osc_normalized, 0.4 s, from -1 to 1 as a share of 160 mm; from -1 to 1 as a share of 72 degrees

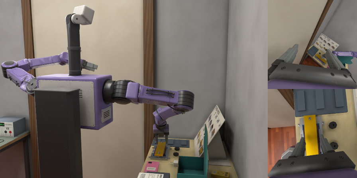R 486 -333 878, 42 7 -90, 24 -97 3, 49. L 532 151 1332, 54 -78 -32, -77 -61 20, 94. Base. Camera -1095 -721 1446, 93 34 -14, 34 -94 -1

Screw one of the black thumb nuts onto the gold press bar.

[0.320, -0.378, -0.044, -0.155, 0.161, 0.476, -0.05, 0.000, 0.000, 0.000, 0.000, 0.000, 0.000, -1.00, 0.000, 0.000, 0.000]
